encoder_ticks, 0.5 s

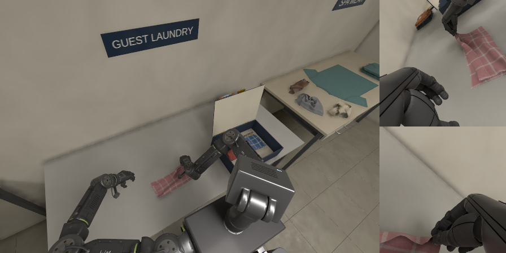R joints 81 17 -130 101 14 -76 127, 517 -54 65, 29 -3 -96, 95 -9 29, 0, tips 12 36 105, 19 42 105, 3 43 106, -11 39 102, -23 40 92. L joints 81 68 -103 95 117 -42 -55, 496 289 152, 0 -1 -100, -43 90 -1, 34, tips 13 -16 105, 18 -63 105, 3 -63 105, -10 -63 102, -23 -64 91. Torso joints 803. Base. Camera 29 197 1116, 55 -32 -77, -46 -89 5
2966,2237,573,3200,2205,1183,3497,0,12,36,105,19,42,105,3,43,106,-11,39,102,-23,40,92,2969,2822,881,3126,3375,1565,1422,34,13,-16,105,18,-63,105,3,-63,105,-10,-63,102,-23,-64,91,803,0,0,2048

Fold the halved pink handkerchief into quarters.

2966,2242,570,3202,2190,1193,3500,0,14,50,100,17,35,103,4,38,104,-11,39,102,-23,40,92,2969,2815,877,3134,3363,1578,1444,39,13,-13,105,18,-66,105,3,-66,105,-10,-66,102,-23,-67,91,803,0,0,2048
